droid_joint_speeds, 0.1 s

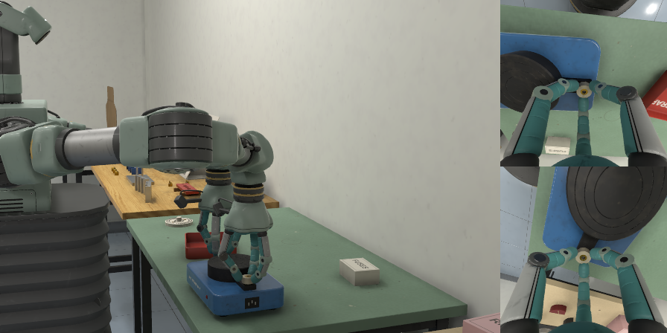R joints 104 50 -111 109 -112 92 -146, 472 -265 80, 0 1 -100, 100 -7 0, 21, tips 0 -19 146, 15 11 147, -15 10 146. L joints 78 0 -76 87 -150 130 164, 459 -83 80, 0 0 -100, -60 80 0, 21, tips 0 18 147, 16 -8 147, -17 -10 147. Torso joints 302. Base. Camera 114 -1424 489, 29 94 -16, 96 -30 0

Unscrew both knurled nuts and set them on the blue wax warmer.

[-0.13, 0.03, 0.22, 0.00, -0.13, 0.18, 1.88, 0.82, 0.000, 0.000, 0.000, 0.000, 0.000, 0.000, 0.000, 0.000, 0.000, 0.23, 0.03, -0.29, -0.02, 0.51, -0.42, -1.67, 0.81, 0.000, 0.014, 0.002, 0.010, -0.007, 0.001, 0.000, 0.000, 0.000, 0.000, 0.000, 0.000, 0.00]
